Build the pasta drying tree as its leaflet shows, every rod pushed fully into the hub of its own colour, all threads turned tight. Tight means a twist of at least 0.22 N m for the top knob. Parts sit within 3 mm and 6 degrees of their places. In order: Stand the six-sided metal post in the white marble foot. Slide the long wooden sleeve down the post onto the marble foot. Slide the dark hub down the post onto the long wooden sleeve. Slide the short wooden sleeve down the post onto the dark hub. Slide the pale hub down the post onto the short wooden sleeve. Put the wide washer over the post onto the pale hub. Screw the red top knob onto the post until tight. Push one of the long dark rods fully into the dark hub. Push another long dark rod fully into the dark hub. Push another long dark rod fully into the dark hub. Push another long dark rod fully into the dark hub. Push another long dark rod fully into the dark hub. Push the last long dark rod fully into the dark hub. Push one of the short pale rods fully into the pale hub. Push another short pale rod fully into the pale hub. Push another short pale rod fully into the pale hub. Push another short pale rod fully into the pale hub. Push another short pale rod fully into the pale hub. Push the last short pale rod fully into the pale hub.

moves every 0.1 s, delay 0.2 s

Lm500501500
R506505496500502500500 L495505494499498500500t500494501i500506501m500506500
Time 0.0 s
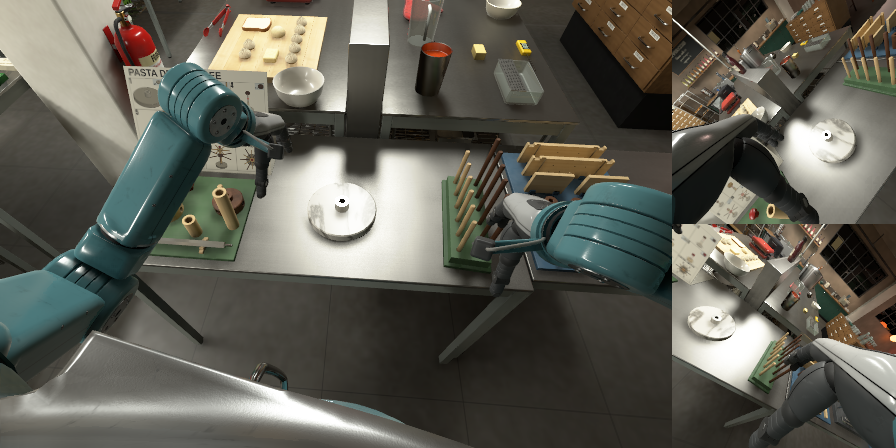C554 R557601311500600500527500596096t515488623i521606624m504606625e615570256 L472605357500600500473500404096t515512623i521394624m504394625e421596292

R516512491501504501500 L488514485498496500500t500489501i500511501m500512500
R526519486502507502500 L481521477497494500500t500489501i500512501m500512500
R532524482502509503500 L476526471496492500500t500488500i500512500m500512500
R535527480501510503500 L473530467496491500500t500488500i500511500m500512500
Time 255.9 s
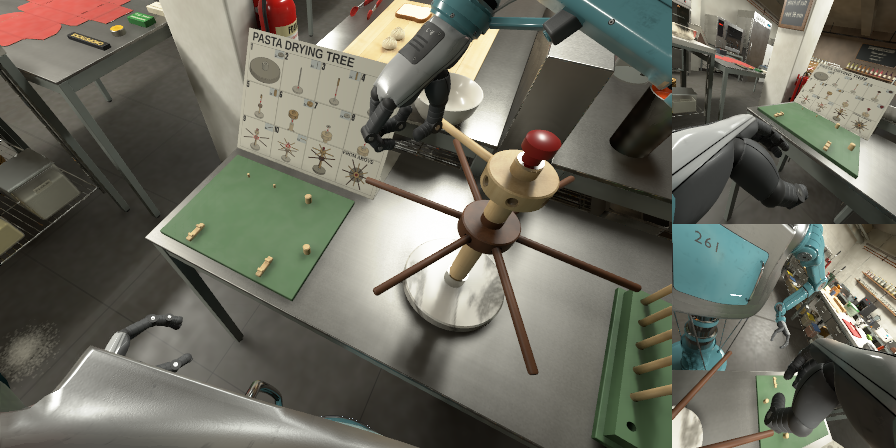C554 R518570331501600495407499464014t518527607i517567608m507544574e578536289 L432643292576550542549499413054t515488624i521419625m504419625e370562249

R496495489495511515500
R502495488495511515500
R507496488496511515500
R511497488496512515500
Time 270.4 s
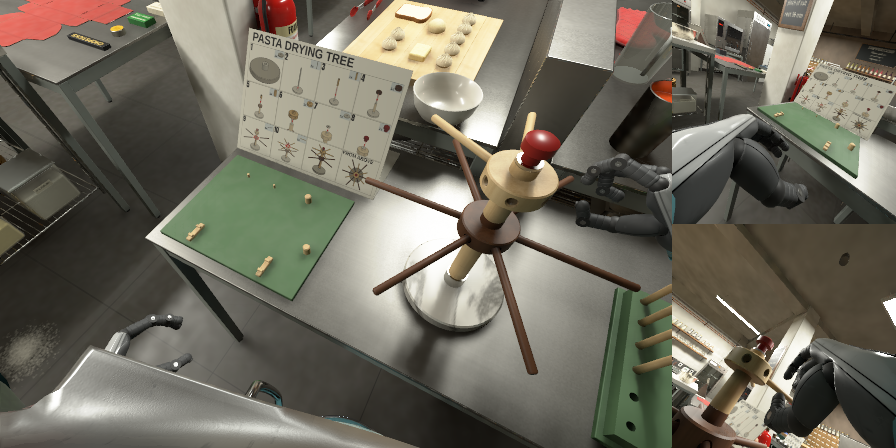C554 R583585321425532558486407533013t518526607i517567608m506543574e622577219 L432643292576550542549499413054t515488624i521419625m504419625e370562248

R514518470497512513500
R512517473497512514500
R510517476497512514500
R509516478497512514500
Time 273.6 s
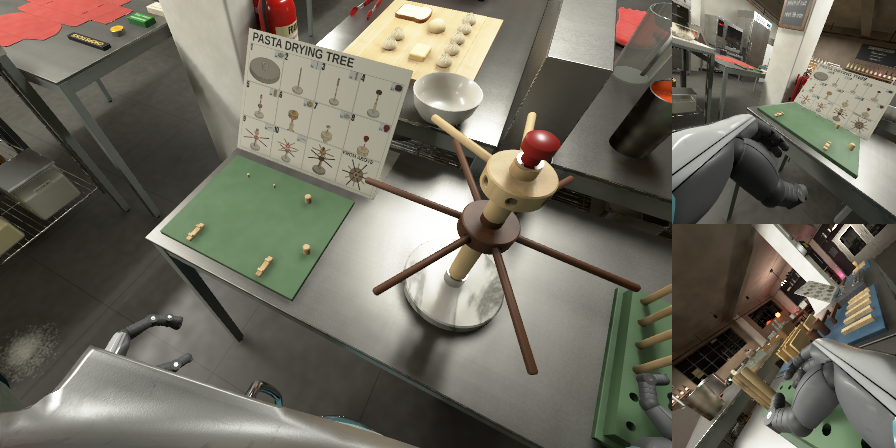C554 R626633277524499597597500476013t518526607i517567608m506543574e567602179 L432643292576550542549499413054t515488624i521419625m504419625e370562249

R504499518
R504500514
R502500508
hold
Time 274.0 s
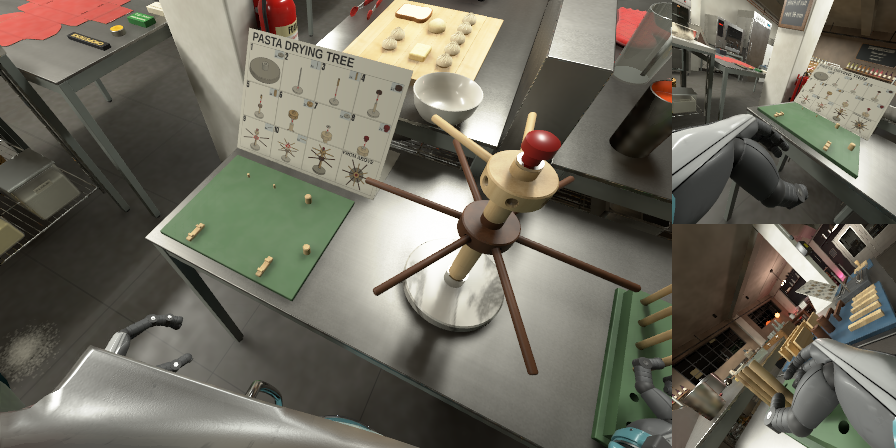C554 R627632283524500597597500476013t518526607i517567608m506543574e567605184 L432643292576550542549499413054t515488624i521419625m504419625e370562248

hold
R500500500
Rt500503500i500497500
Rt500505500i500495500
hold
Rt500503500i501495500
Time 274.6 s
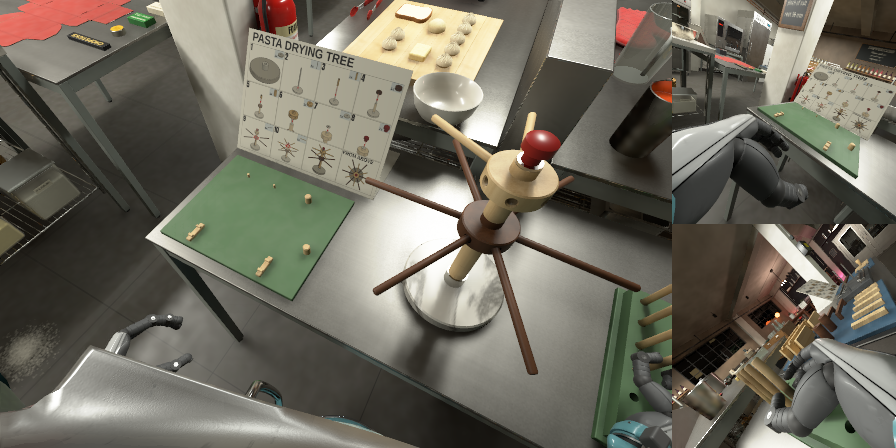C554 R627632284524500597597500476011t518528607i517566608m506543574e567605185 L432643292576550542549499413054t515488624i521419625m504419625e370562248

Rt500502500i501495500
Rt500502500i501495500
Rt500502500i500495500
Rt500503500i500495500
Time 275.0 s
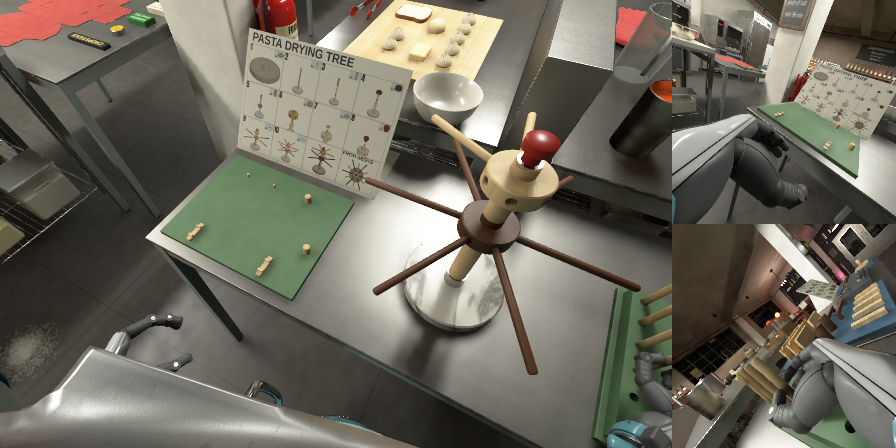C554 R627632284524500597597500476004t518532607i518559608m506543574e567605185 L432643292576550542549499413054t515488624i521419625m504419625e370562248

Rt500500499i500499499
Rt501503497i501497497m500500498
Rt501506496i502494495m500500497
Ri501493496m500500497
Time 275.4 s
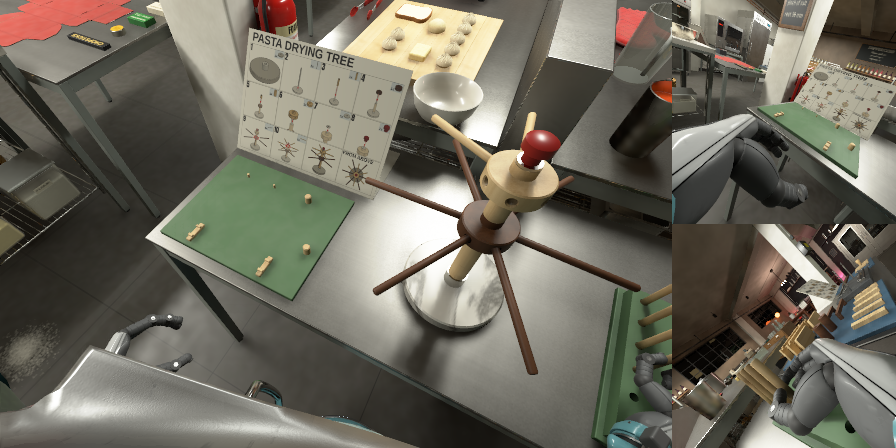C554 R627632284524500597597500476002t518533607i518557608m506543574e567605185 L432643292576550542549499413054t515488624i521419625m504419625e370562248

R500498500t500507498i501493497m500500497
R500490500i501493497m500500497e500498496
R500480500m500500497e502496492
R500473500t501507497m500500497e499496491
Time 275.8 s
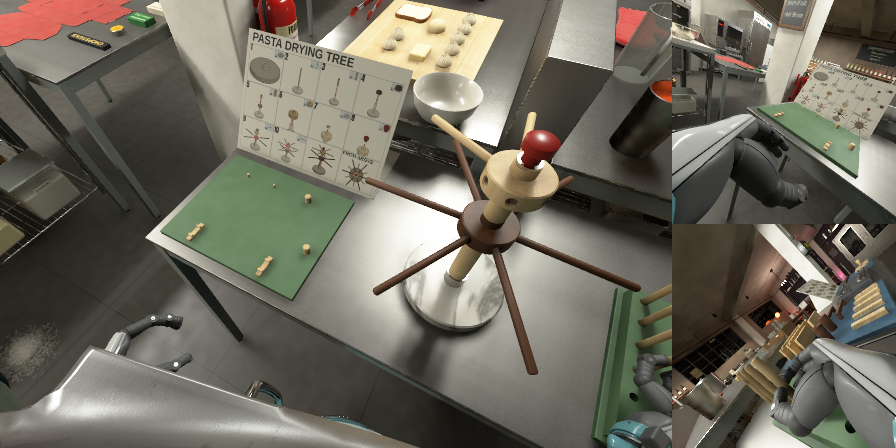C554 R627632284524500597597500476000t518534606i519556607m506544570e567605184 L432643292576550542549499413054t515488624i521419625m504419625e370562248

R499469502500500499500e494497493
R495463509502499497500m500500497e499498497
R492457515504498495500e503500501
R489453518505497494500m500500497
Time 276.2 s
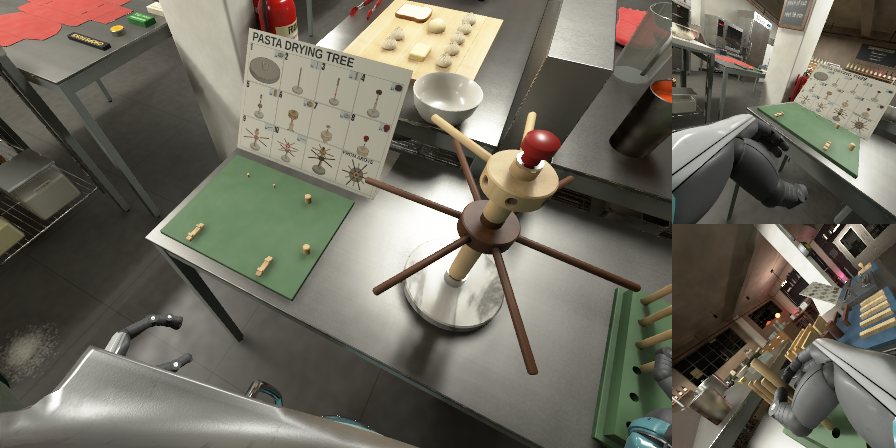C554 R627619285524500597597499476000t518535606i519556607m506544567e566603182 L432643292576550542549499413054t515488624i521419625m504419625e370562248

R488451519505496494500
R487451519505496493500
R487452519505496493500m500502499
R485453519504496492500
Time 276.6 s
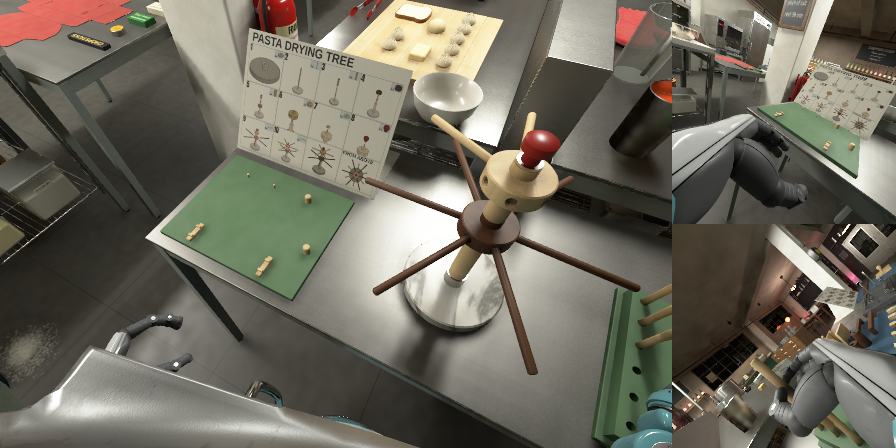C554 R622599293519491598598492480000t518535606i519556607m506544563e566605185 L432643292576550542549499413054t515488624i521419625m504419625e370562248

R483453520503495492500
R479454520502495491500
R477456520501495490500
R474458520499494490500
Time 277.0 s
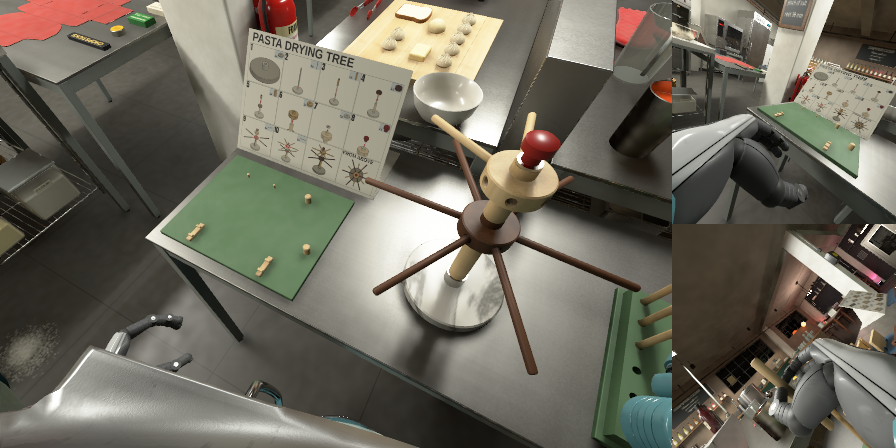C554 R615578301511484598597482486001t518535606i519556607m506545563e571607191 L432643292576550542549499413054t515488624i521419625m504419625e370562248

R471459520498494489500
R467462519498494488500
R465464519497494487500
R462467519495495486500
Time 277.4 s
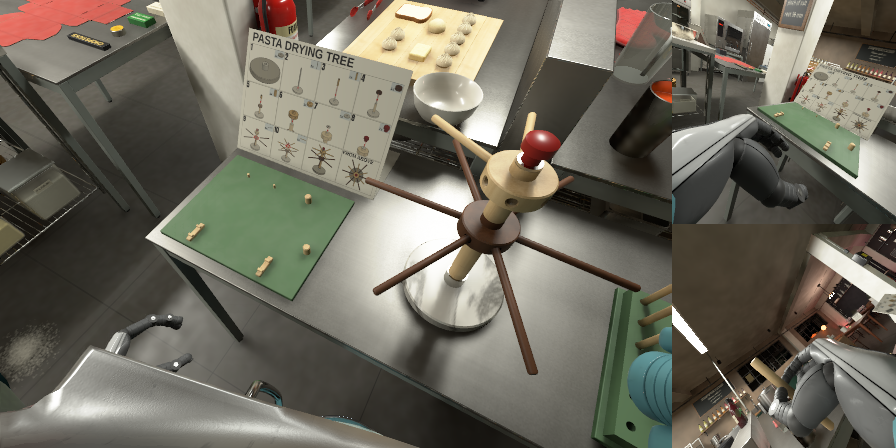C554 R602560310501485599594467494001t518535606i519556607m506546563e581607201 L432643292576550542549499413054t515488624i521419625m504419625e370562248

R459471519494495485500
R457475518493495484500
R455478517493495483500
R454484516493496483500
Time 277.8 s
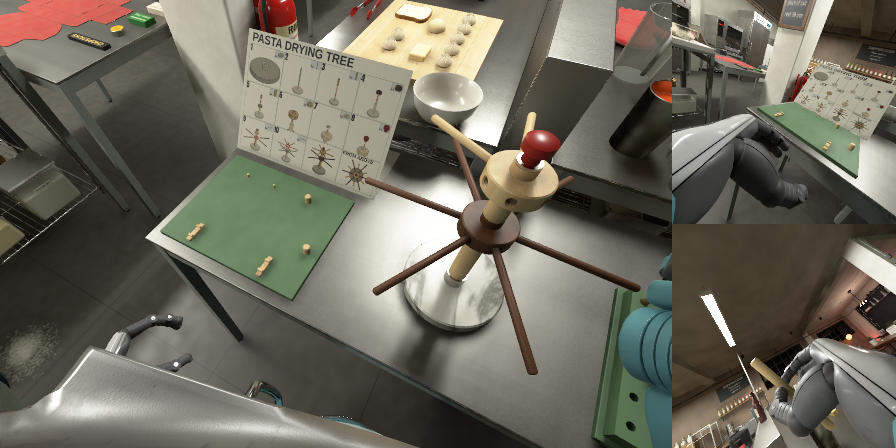C554 R585547318491493599585448504001t518535606i519556607m506546563e590605217 L432643292576550542549499413054t515488624i521419625m504419625e370562248

R454488515492496483500
R454493513492497483500
R454498511492497482500
R455503510493497482500e488498527
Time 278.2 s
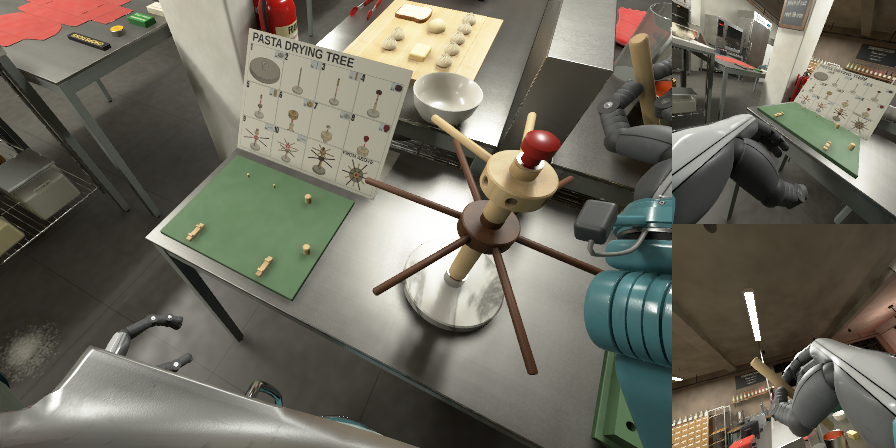C554 R565541325486507599569429515001t518535606i519556607m506546563e591603234 L432643292576550542549499413054t515488624i521419625m504419625e370562248

R456508509493498482500
R456513507493499483500
R457518506494498482500
R458526504495498482500
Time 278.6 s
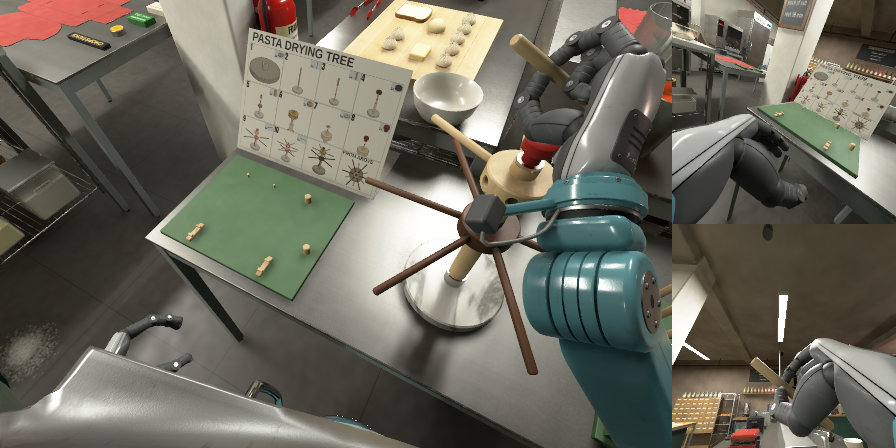C554 R545543329488521597548416525001t518535606i519556607m506546563e584602244 L432643292576550542549499413054t515488624i521419625m504419625e370562248

R461532502496499482500
R465539499497498484500
R470544496498498485500
R476548494499498486500
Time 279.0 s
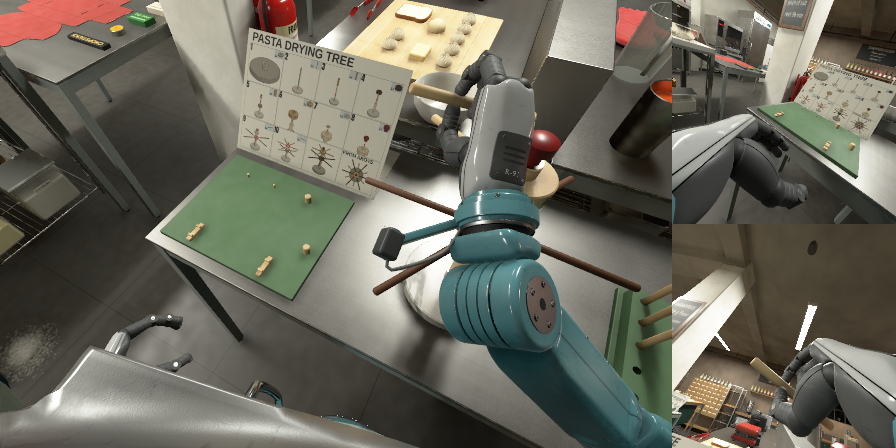C554 R528556330494530595524408531001t518535606i519556607m506546563e580603245 L432643292576550542549499413054t515488624i521419625m504419625e370562248

R482547494499497488500
R494537495499497492500
R506524497500498495500
R507512499
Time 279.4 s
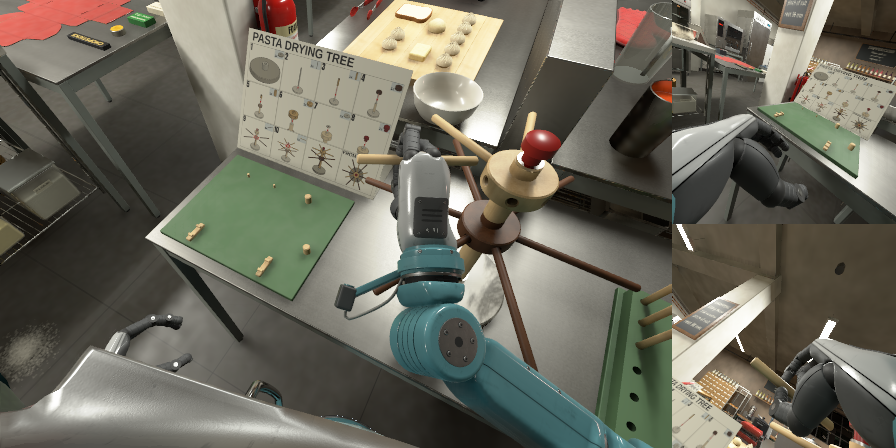C554 R519575328497533594504406533001t518535606i519556607m506546563e581605238 L432643292576550542549499413054t515488624i521419625m504419625e370562249

R503503500
hold
hold
hold
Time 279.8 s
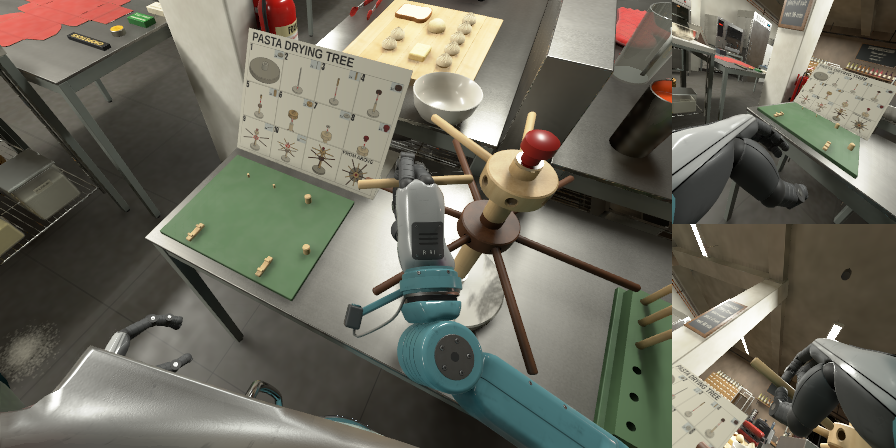C554 R521580327496533594501406533001t518535606i519556607m506546563e584605236 L432643292576550542549499413054t515488624i521419625m504419625e370562249

hold
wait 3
R506499499
R512499498500501501500
R515500499
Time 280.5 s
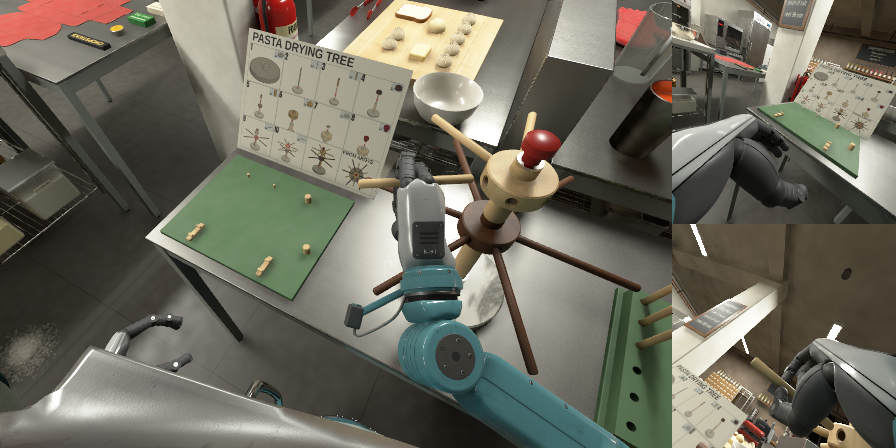C554 R522580327496533594501406533001t518535606i519556607m506546563e584605236 L432643292576550542549499413054t515488624i521419625m504419625e370562248

R515500500
R514500501
R514500501
R513500501
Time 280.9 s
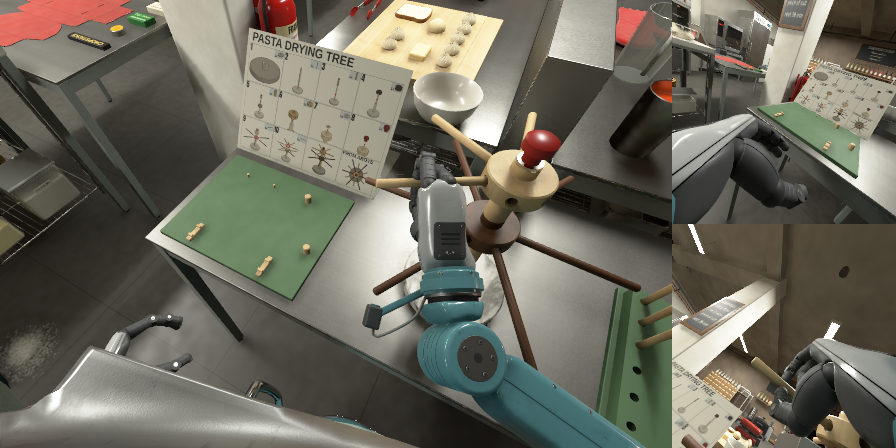C554 R528579327497533594502406533001t518535606i519556607m506546563e589603234 L432643292576550542549499413054t515488624i521419625m504419625e370562248

R511500500
R507500500
hold
hold
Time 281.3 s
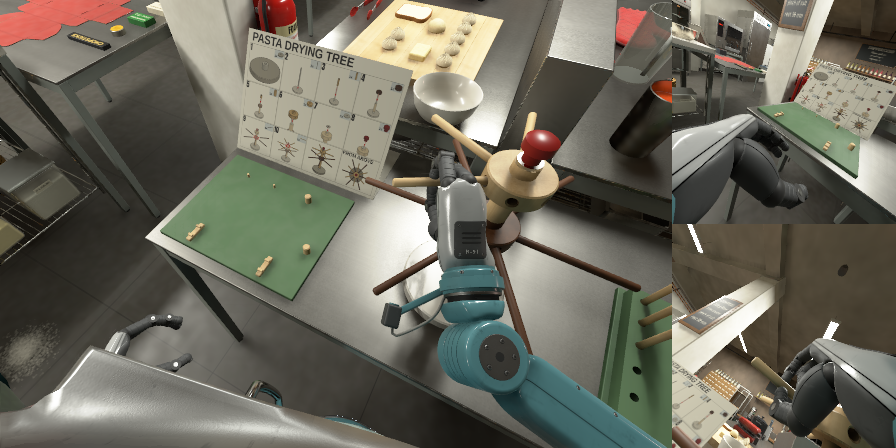C554 R532580327497533594502406533001t518535606i519556607m506546563e593602233 L432643292576550542549499413054t515488624i521419625m504419625e370562249

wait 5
Rt501503499i501496498
Rt499500500i500499500
Rt500499500i500501500
Rt500498500i500502500
Rt500498499i500502499
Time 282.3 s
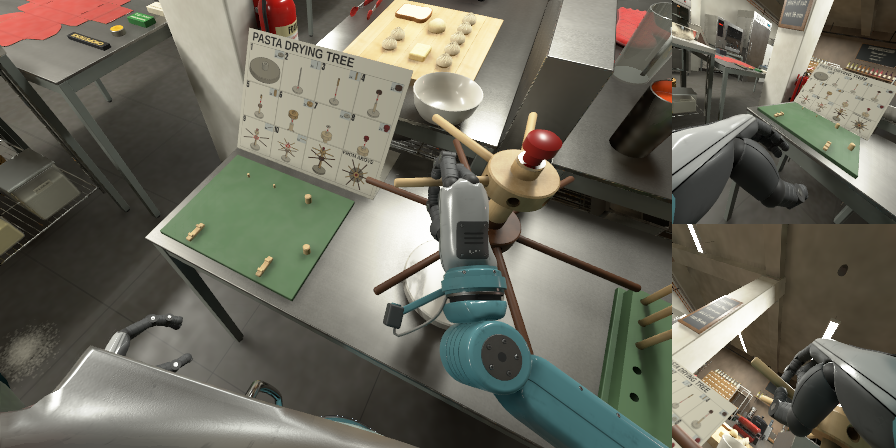C554 R533580327497533594502406533002t518534606i519557608m506546563e593602233 L432643292576550542549499413054t515488624i521419625m504419625e370562249

Rt500497500i500502500
Rt499493500i498508500m500499504
Rm500499506
Ri499506500m500500506
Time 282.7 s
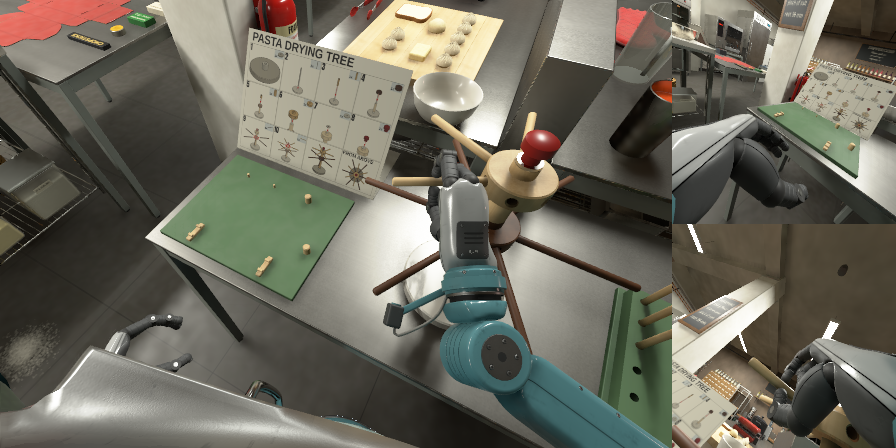C554 R533580327497533594502406533006t518531606i519560608m506545563e593602233 L432643292576550542549499413054t515488624i521419625m504419625e370562249

Rt500500501m500500506
R500499494i500501500m500499505
R500495485t500501500m500499504
R508492479501499503500
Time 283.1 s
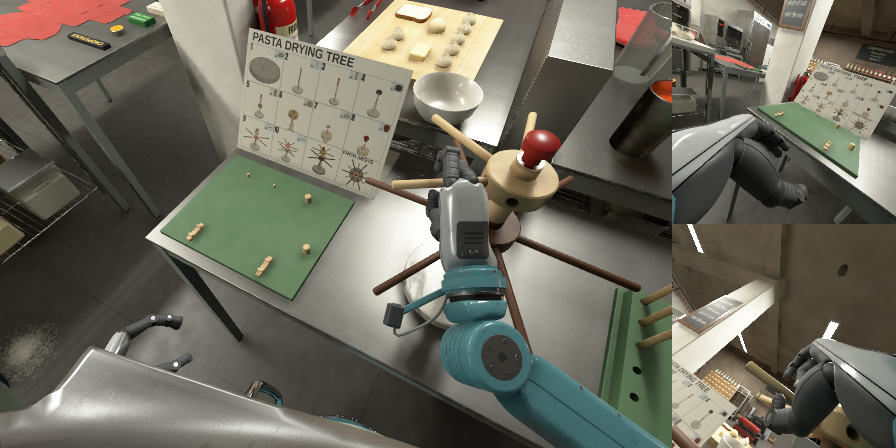C554 R533579327497533594502406533014t517526607i518567608m506544571e593602232 L432643292576550542549499413054t515488624i521419625m504419625e370562248

R520491479502498508500
R532493482503498513500m500500501
R539496486504497517500e530480474
R541500487505498518500e529478474
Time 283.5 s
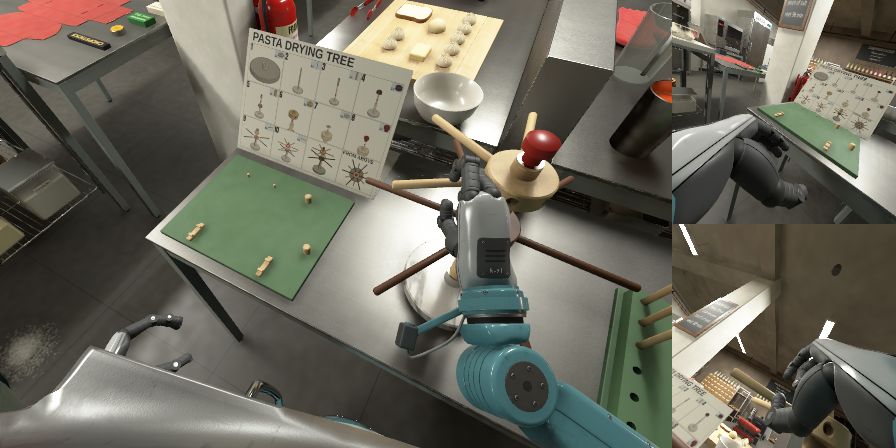C554 R538576319493531595509405531013t517527606i517567608m506544574e601599223 L432643292576550542549499413054t515488624i521419625m504419625e370562249

R540504485506499519500e523480474
R537508481506500519500
R534513477506502518500
R532517475506504518500
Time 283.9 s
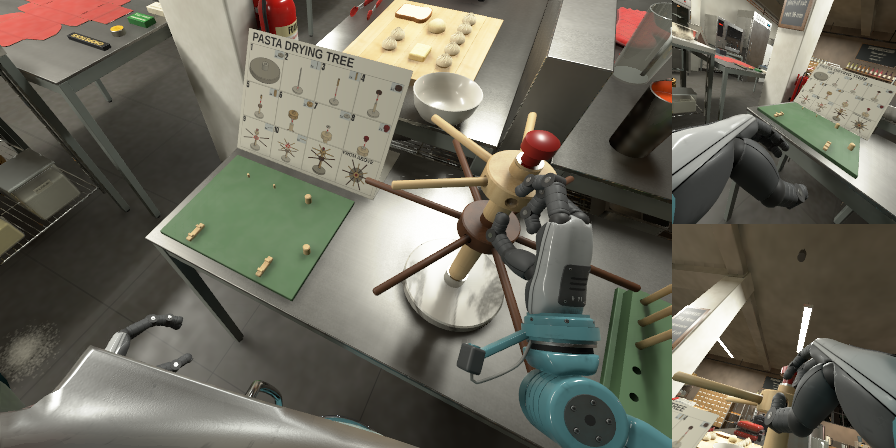C554 R555576312483520596534409525013t517527606i517567608m506544574e612589212 L432643292576550542549499413054t515488624i521419625m504419625e370562248

R531521473505505519500
R530524472505505519500
R529526472505506518500
R529529473504507518500
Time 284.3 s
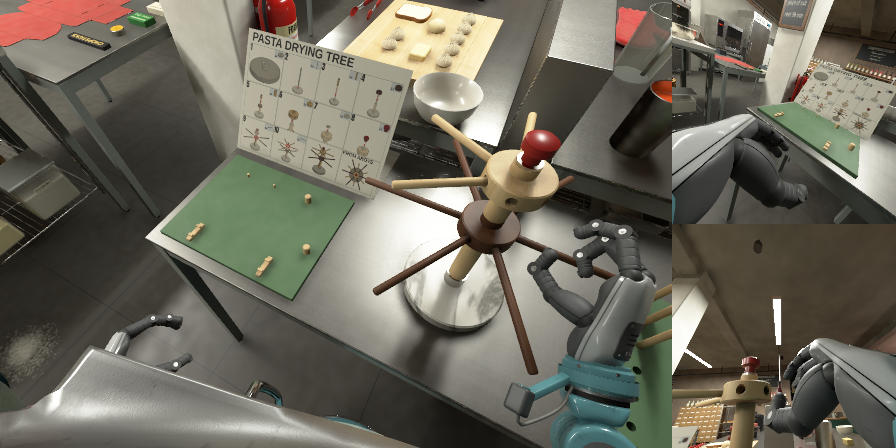C554 R569583301483508598558420516013t517527606i517567608m506544574e614585201 L432643292576550542549499413054t515488624i521419625m504419625e370562248

R529531473503507518500e497499488
R530532474503508518500e496500490
R531533476502509518500
R532534478502509519500
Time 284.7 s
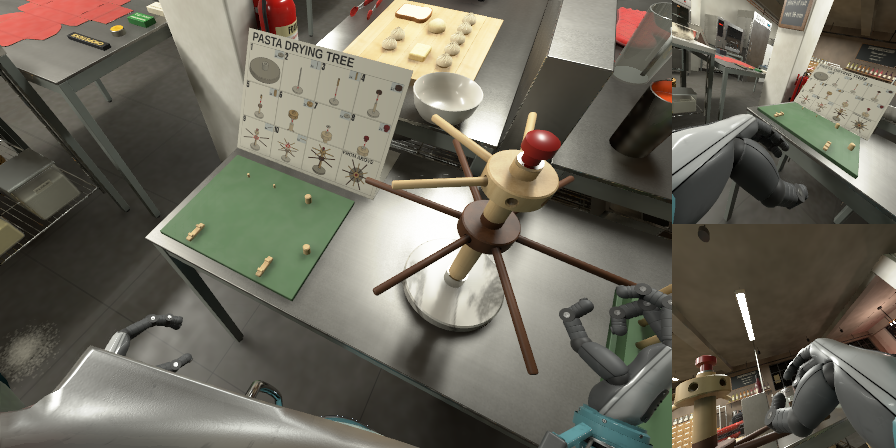C554 R582595289491499600578438506013t517527606i517567608m506544574e613583196 L432643292576550542549499413054t515488624i521419625m504419625e370562249

R534535481501509519500
R537536485501509518500
R540536489501509517500
R543534494500509517500
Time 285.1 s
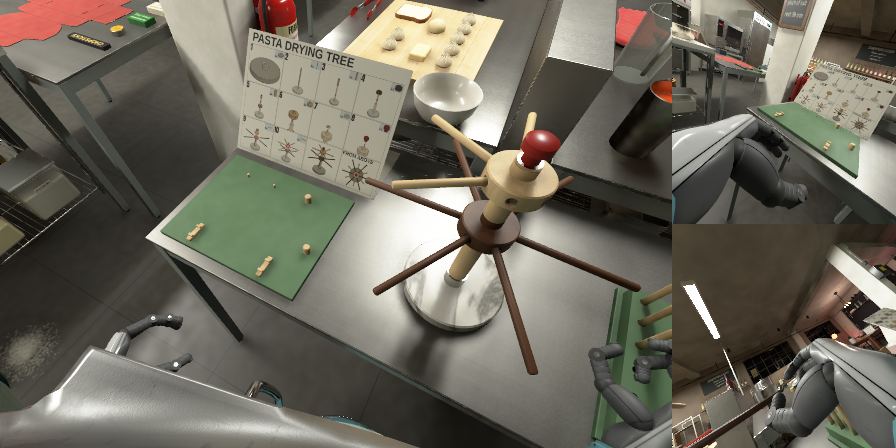C554 R597609280504495600592461495013t517527606i517567608m506544574e611584192 L432643292576550542549499413054t515488624i521419625m504419625e370562248

R544532499499508517500
R545531503499508516500e503500507
R546529506499508515500
R540523512499506512500
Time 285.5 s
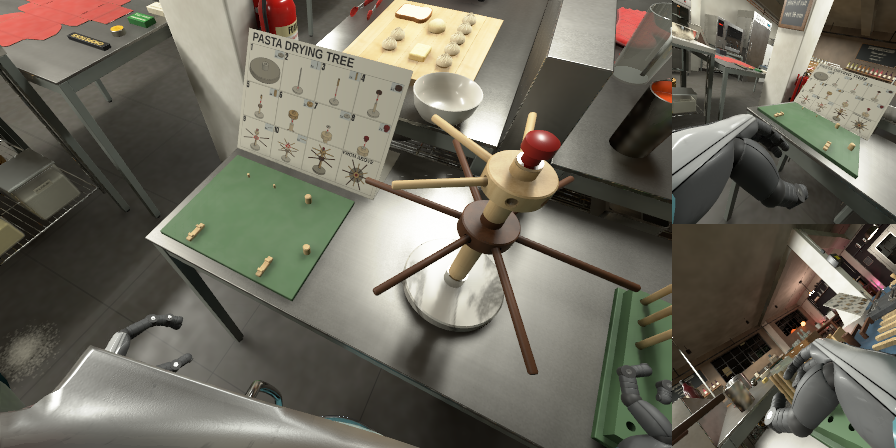C554 R616624279516496599597485484013t517527606i517567608m506544574e612585193 L432643292576550542549499413054t515488624i521419625m504419625e370562248

R529515520499504508500
R516507520499503504500
R506503510
hold
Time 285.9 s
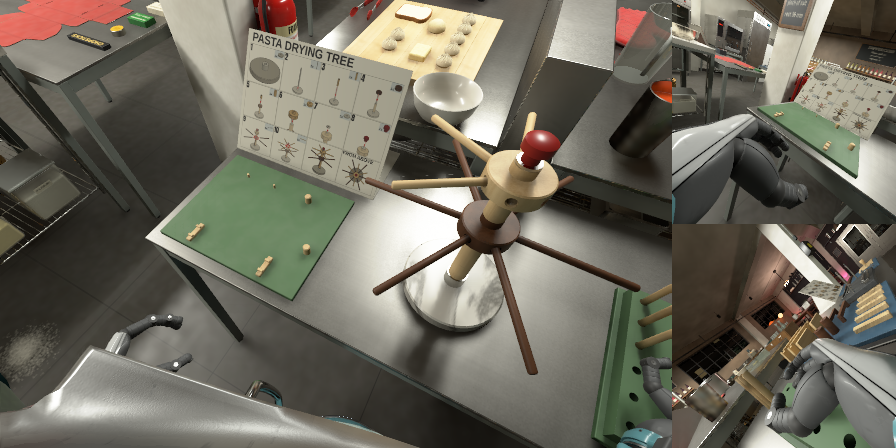C554 R631632285524499597597500476013t517527606i517567608m506544574e611587198 L432643292576550542549499413054t515488624i521419625m504419625e370562248

R500500500
hold
R501500505
R503500513
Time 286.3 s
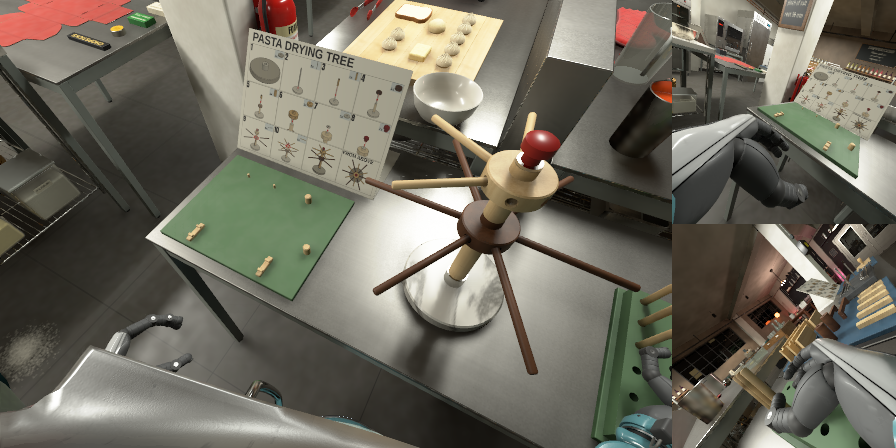C554 R632633286525500597597500475013t517527606i517567608m506544574e611587198 L432643292576550542549499413054t515488624i521419625m504419625e370562248

R504500518
R504499518
R503500513
R501500506
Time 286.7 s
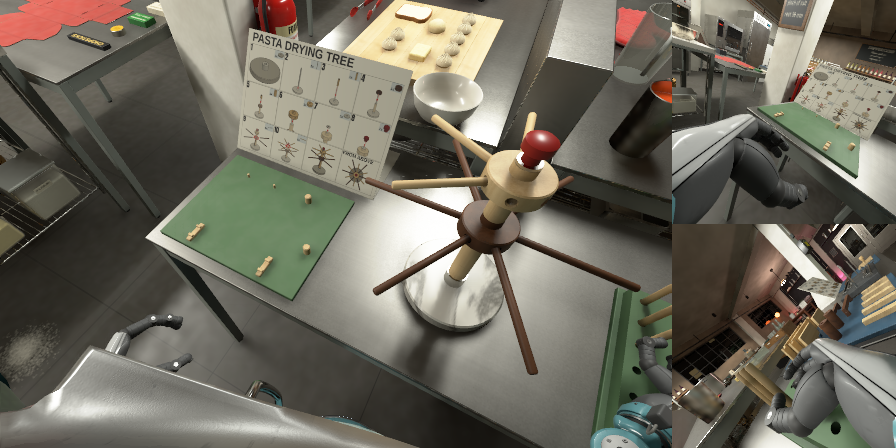C554 R633633292525500597597500475013t517527606i517567608m506544574e610589202 L432643292576550542549499413054t515488624i521419625m504419625e370562248

hold
hold
Rt500505500i500495500
hold
Ri501495500
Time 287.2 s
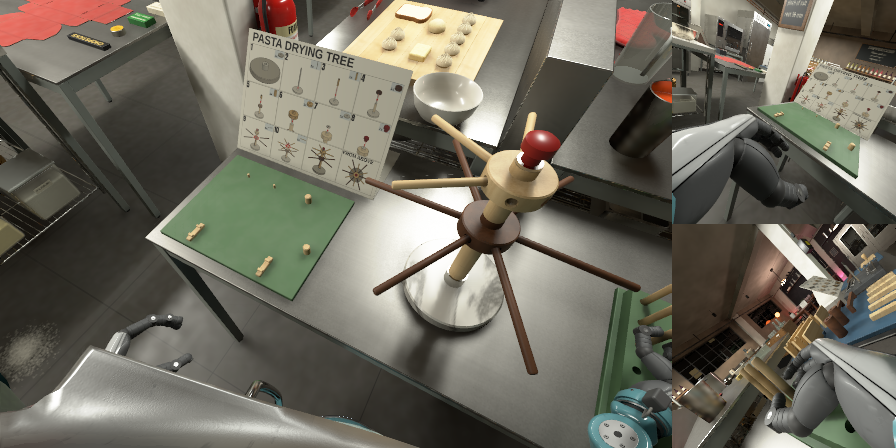C554 R634633294525500597597500475013t517527606i517567608m506544574e610590203 L432643292576550542549499413054t515488624i521419625m504419625e370562248

Ri501495500
Ri501495500
Rt500502500i500495500
Rt500503500i500495500
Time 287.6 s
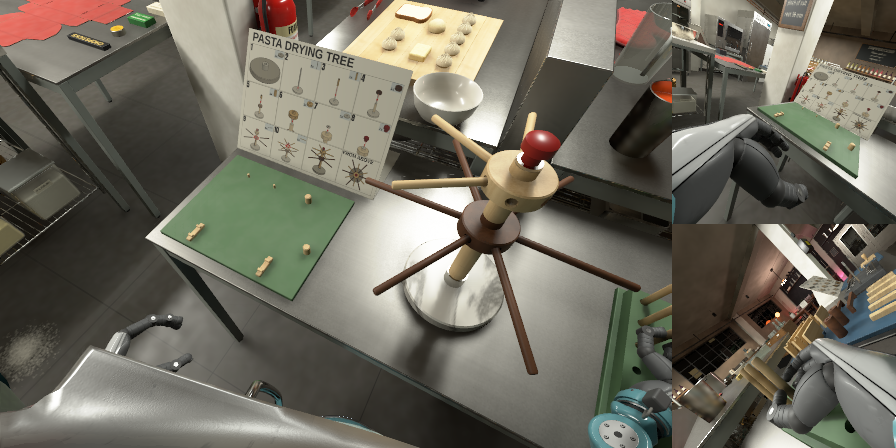C554 R634633294525500597597500475005t517532606i518560608m506544574e610590203 L432643292576550542549499413054t515488624i521419625m504419625e370562248

Rt501504500i501495500
Rt501501499i501498498
Rt501503497i501496496m500500497
Rt501506496i501493495
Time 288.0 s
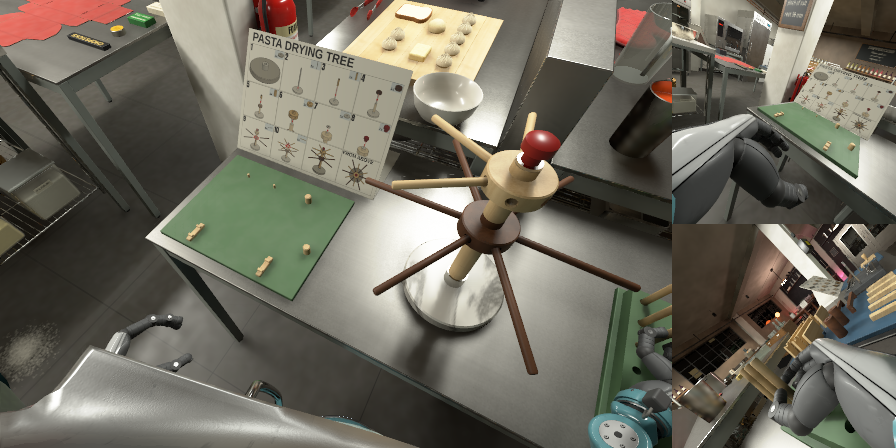C554 R634633294525500597597500475001t517534607i519556609m506544574e610590203 L432643292576550542549499413054t515488624i521419625m504419625e370562248

Rm500500497
R500495500t500507497i501492496m500500497
R500485500m500500497
R500477500500499500500m500500497e513485496
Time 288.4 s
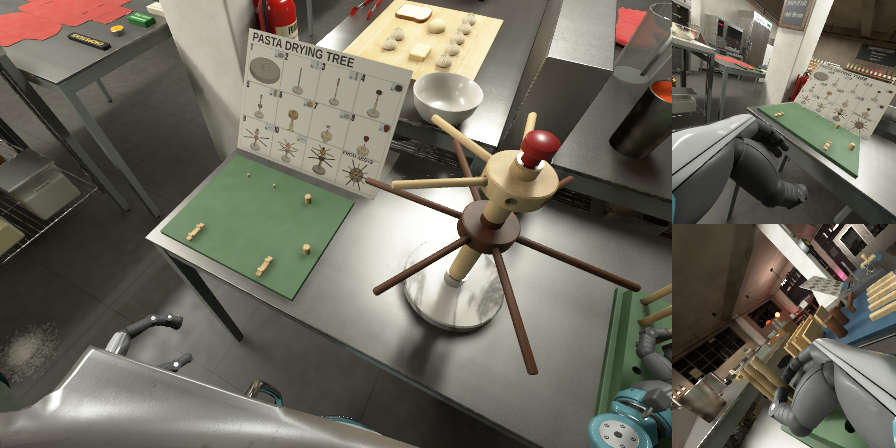C554 R634632294524500597597500476000t518535605i519556607m506544571e610589203 L432643292576550542549499413054t515488624i521419625m504419625e370562248

R499472500m500500497e515482496
R496469504499499495500
R491468509498497488500m500500497
R487467513497495484500
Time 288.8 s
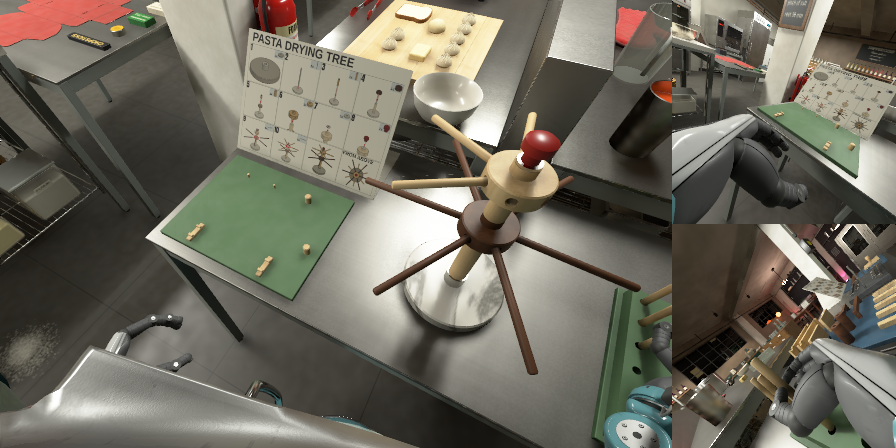C554 R633622294524501597597499476000t517535605i519556608m506544567e616583201 L432643292576550542549499413054t515488624i521419625m504419625e370562248

R484467514497494483500m500500497
R484468514497494482500
R484469514497494482500
R484470515496494482500m500501499
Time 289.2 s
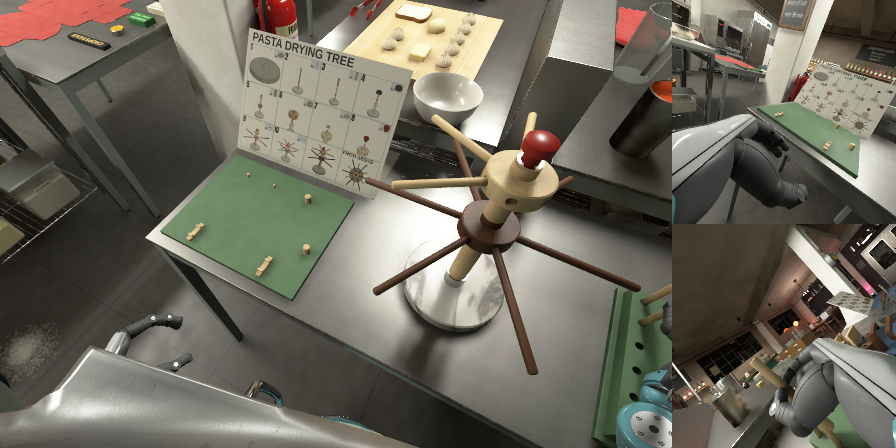C554 R627608300517501599596476484000t517535605i519556608m507544564e619579202 L432643292576550542549499413054t515488624i521419625m504419625e370562248

R484471515496494482500
R483473515496494482500
R482475515496493482500
R483477515495493483500e508488507
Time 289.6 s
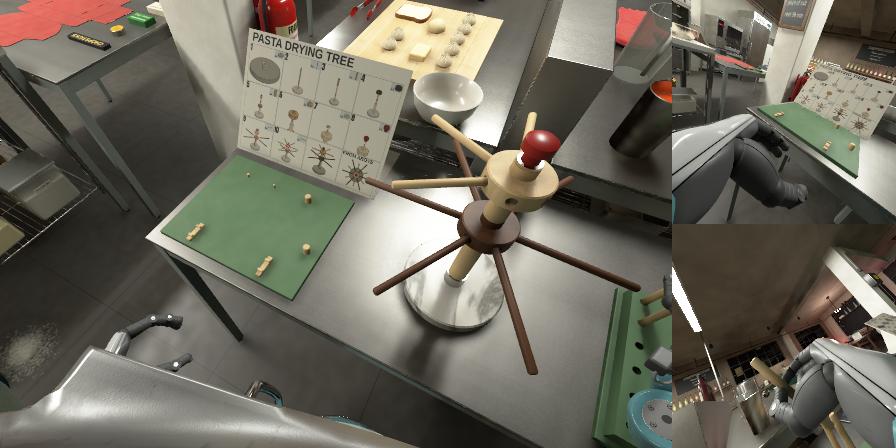C554 R620595306509503600586450494000t517535605i519556608m506545563e621576204 L432643292576550542549499413054t515488624i521419625m504419625e370562248

R483479515495494483500e508488507
R483481515495494482500
R483484515495494482500
R483486515495494483500
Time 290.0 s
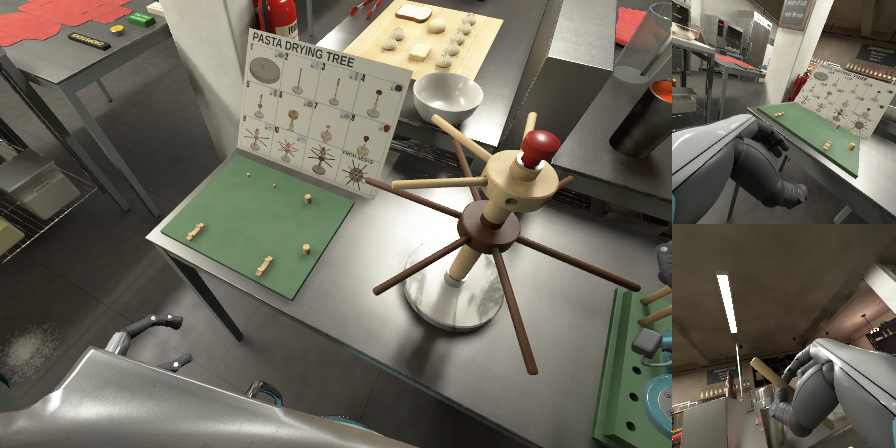C554 R612586313501509600570429506001t517535605i519556608m506545562e624571207 L432643292576550542549499413054t515488624i521419625m504419625e370562248

R483488515495494483500
R484491515495494482500
R484494514495494482500
R484496514495495483500
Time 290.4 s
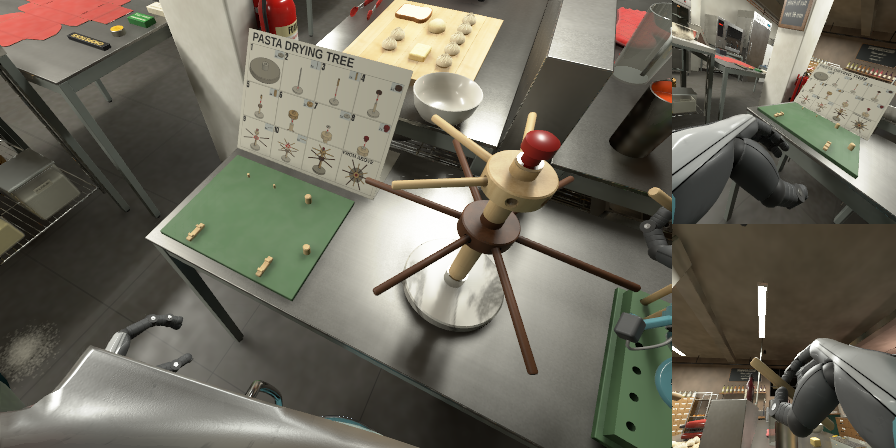C554 R605580320496517598549414517000t517535605i519556608m506545562e626569209 L432643292576550542549499413054t515488624i521419625m504419625e370562248

R484497514495495483500
R485499513495495482500
R485500513495495482500
R483501511496496485500
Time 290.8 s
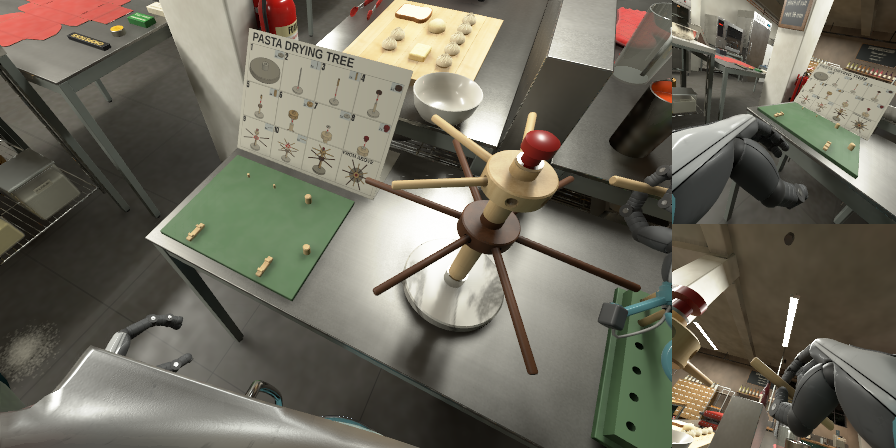C554 R598579326495526596523406526000t517535605i519556608m506545562e626569212 L432643292576550542549499413054t515488624i521419625m504419625e370562248

R480501507497497490500
R482500503498498494500
hold
R498500500
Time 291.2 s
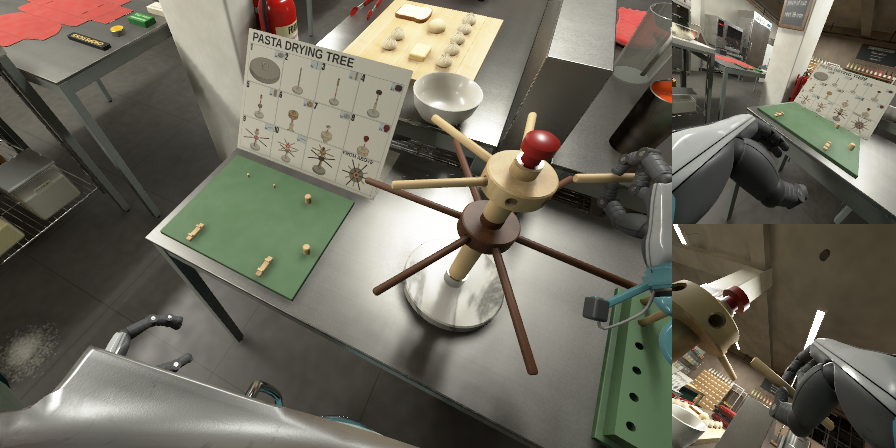C554 R590580330496532595503405532000t517535605i519556608m506545562e626570215 L432643292576550542549499413054t515488624i521419625m504419625e370562248

hold
hold
R494501500
R489501500500500501500
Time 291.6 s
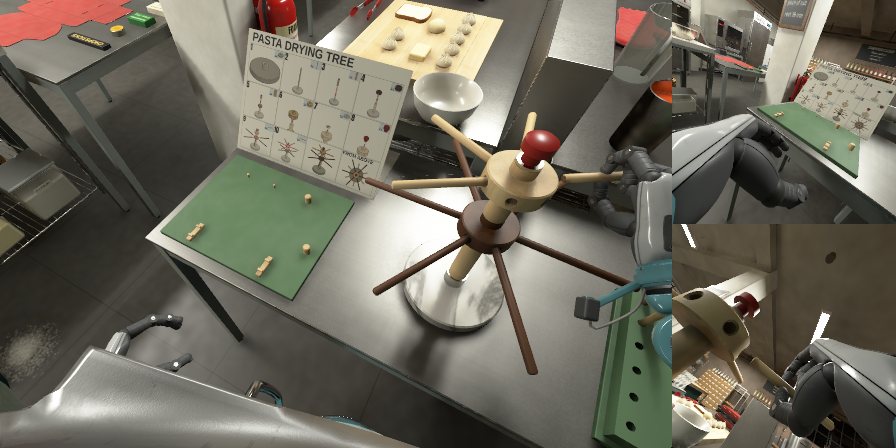C554 R589580330496532595501405532000t517535605i519556608m506545562e625571215 L432643292576550542549499413054t515488624i521419625m504419625e370562248

R486501500
R486500500
R486500499
R486500499
